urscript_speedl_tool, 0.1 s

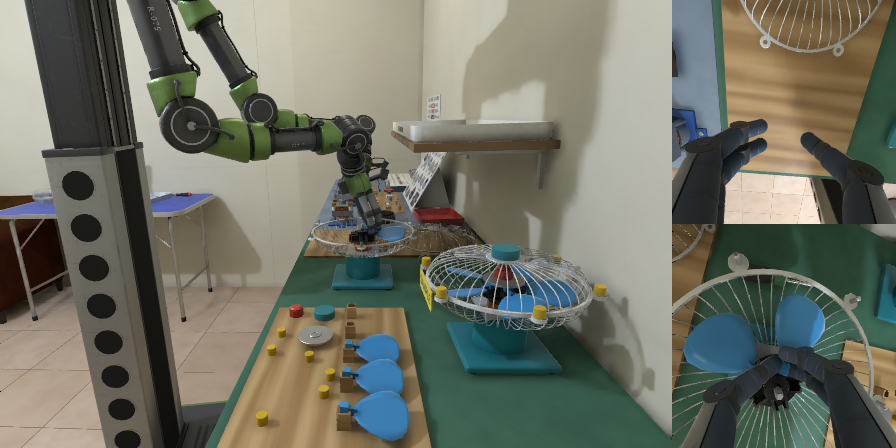R 84 266 970, 32 94 -14, 24 -22 -95, 1, tips 0 -10 145, 12 3 144, -12 12 147. L 80 264 1302, 0 100 -1, -7 -1 -100, 36, tips 0 27 146, 12 -26 146, -12 -26 147. Base. Camera 407, -1 25 97, 100 3 0

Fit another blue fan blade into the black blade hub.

speedl(in_tool([0.012, -0.024, -0.002, 0.31, 0.26, -0.99]), a=5) # right
rq_move(255) # right
set_thumb([0.000, 0.012, -0.010]) # right
set_index([0.000, -0.014, -0.007]) # right
set_middle([0.000, 0.000, 0.000]) # right
speedl(in_tool([0.000, 0.000, 0.000, 0.00, 0.00, 0.00]), a=5) # left
rq_move(183) # left
set_thumb([0.000, 0.000, 0.000]) # left
set_index([0.000, 0.000, 0.000]) # left
set_middle([0.000, 0.000, 0.000]) # left
set_base([0.000, 0.000, 0.00])
